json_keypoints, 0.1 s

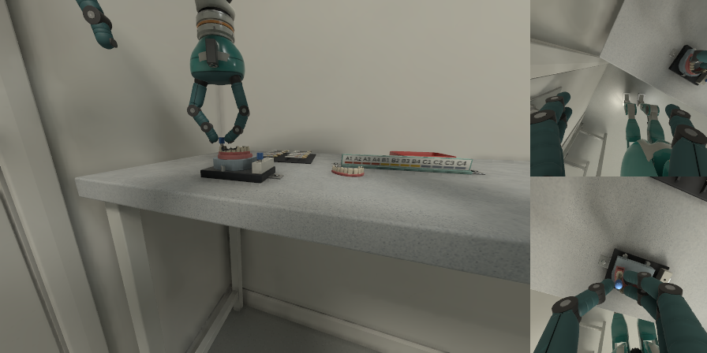R 527 35 75, 0 0 -100, -6 -100 0, 13, tips 0 -15 145, 12 15 147, -12 15 146. L 452 231 192, 0 0 -100, 0 -100 0, 126, tips 0 75 145, 12 -74 147, -12 -74 147. Base. Camera 186 -10 78, 96 -10 -24, -11 -99 0
{"right": {"points": [527.8, 34.5, 194.5, 528.3, 51.1, 74.5, 526.2, 18.4, 74.5], "thumb": [0.0, -15.2, 145.4], "index": [11.5, 14.8, 146.9], "middle": [-11.5, 14.5, 146.4]}, "left": {"points": [451.5, 230.5, 312.4, 451.5, 157.6, 192.3, 451.7, 303.7, 192.5], "thumb": [0.0, 75.1, 145.5], "index": [11.5, -74.1, 146.5], "middle": [-11.5, -74.1, 146.5]}, "base": [0.0, 0.0, 0.000]}

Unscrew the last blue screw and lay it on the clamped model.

{"right": {"points": [527.9, 34.6, 189.1, 528.0, 46.1, 69.1, 526.5, 23.1, 69.2], "thumb": [0.0, -10.8, 145.4], "index": [11.5, 9.3, 146.9], "middle": [-11.5, 10.5, 146.4]}, "base": [-0.1, 0.2, 0.000]}
